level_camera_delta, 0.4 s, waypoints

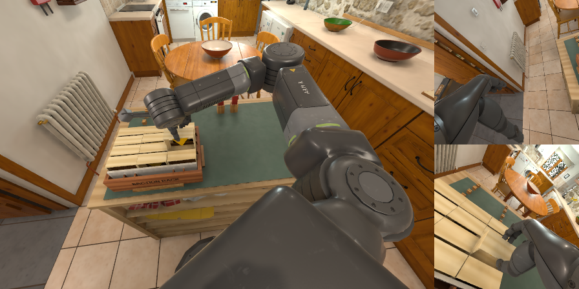R -140 403 391, 0 100 5, -11 -5 99, 41, tips 15 19 124, 24 75 125, 6 75 125, -10 40 59, -20 38 56. L -624 74 29, 1 100 0, 61 0 -79, 96, tips 15 12 123, 21 -106 124, 4 -106 125, -13 -107 122, -28 -104 102. Base. Head -38 50. Camera 604, 0 77 64, 100 0 0

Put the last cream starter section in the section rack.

R499506507493500499485t501517497i499491498m500492498r500500499l501500500 L500500501 B500500500 E499500
